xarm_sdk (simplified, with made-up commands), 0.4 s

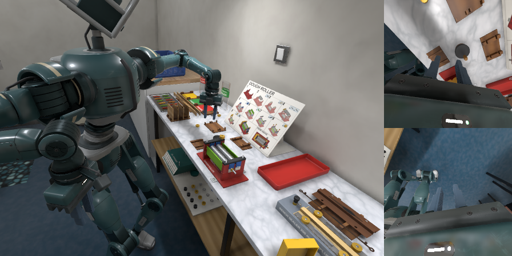R 270 -346 174, 0 1 -100, 26 -96 -1, 25. L 324 381 144, 1 -1 -100, 100 9 1, 37. Base. Camera 623 -551 597, -34 81 -48, 91 41 4
right.set_servo_cartesian([269.8, -346.2, 174.3, -179.4, -0.3, 15.2])
right.set_gripper_position(192)
left.set_servo_cartesian([324.4, 380.7, 143.8, 179.6, 0.4, 95.0])
left.set_gripper_position(286)
base.move(0.0, 0.0, 0.0)

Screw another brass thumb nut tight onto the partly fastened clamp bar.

right.set_servo_cartesian([269.7, -346.3, 174.3, -179.4, -0.4, 15.2])
left.set_servo_cartesian([272.6, 437.1, 144.0, 179.6, 0.2, 128.2])
base.move(0.0, -0.1, 0.0)
